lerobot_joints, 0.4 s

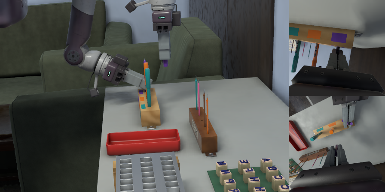R joints -17 49 25 73 0 32 37, 499 -51 168, 0 0 -100, 34 94 0, 12. L joints -23 67 56 71 0 -79 0, 461 23 68, 84 -34 -43, 38 93 0, 9. Torso joints 825. Base. Camera 165 -1286 466, 20 93 -31, 97 -23 -6
{"right_j1.pos": -17.4, "right_j2.pos": 49.3, "right_j3.pos": 24.7, "right_j4.pos": 73.4, "right_j5.pos": 0.0, "right_j6.pos": 32.3, "right_j7.pos": 37.3, "right_grip.pos": 12, "left_j1.pos": -22.7, "left_j2.pos": 66.9, "left_j3.pos": 56.0, "left_j4.pos": 70.9, "left_j5.pos": 0.4, "left_j6.pos": -78.7, "left_j7.pos": 0.1, "left_grip.pos": 9, "t1.pos": 824.9, "forward.pos": 0.0, "left.pos": 0.0, "turn_left.pos": 0.0}

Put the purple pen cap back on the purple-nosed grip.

{"right_j1.pos": -22.4, "right_j2.pos": 44.9, "right_j3.pos": 24.7, "right_j4.pos": 76.4, "right_j5.pos": 0.2, "right_j6.pos": 33.8, "right_j7.pos": 26.6, "right_grip.pos": 0, "left_j1.pos": -22.7, "left_j2.pos": 66.9, "left_j3.pos": 56.0, "left_j4.pos": 70.9, "left_j5.pos": 0.3, "left_j6.pos": -78.6, "left_j7.pos": 0.2, "left_grip.pos": 0, "t1.pos": 824.8, "forward.pos": 0.0, "left.pos": 0.0, "turn_left.pos": 0.0}
